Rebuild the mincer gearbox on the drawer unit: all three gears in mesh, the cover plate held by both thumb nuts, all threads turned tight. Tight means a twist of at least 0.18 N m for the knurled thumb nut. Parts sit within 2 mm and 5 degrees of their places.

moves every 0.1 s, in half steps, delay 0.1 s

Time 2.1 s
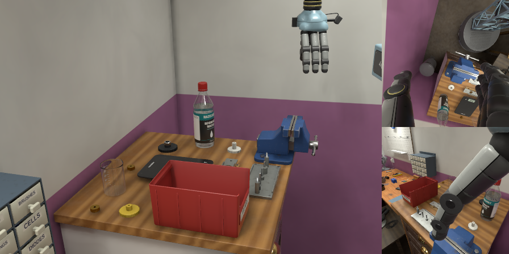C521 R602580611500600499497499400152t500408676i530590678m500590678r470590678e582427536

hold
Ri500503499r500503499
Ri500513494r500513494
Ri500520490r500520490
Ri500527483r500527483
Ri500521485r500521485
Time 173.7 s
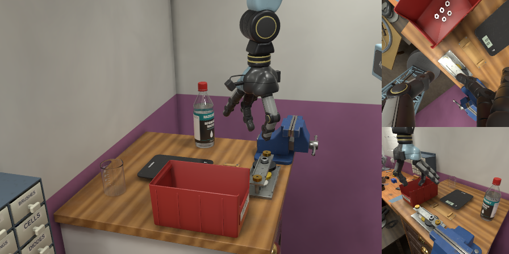C521 R544603518500600500457500590051t500462676i530625657m500536678r470625657e575423519

hold
hold
hold
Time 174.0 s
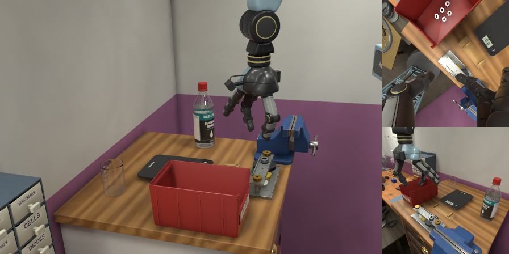C521 R544603518500600500457500590051t500462676i530625657m500536678r470625657e575423519

done
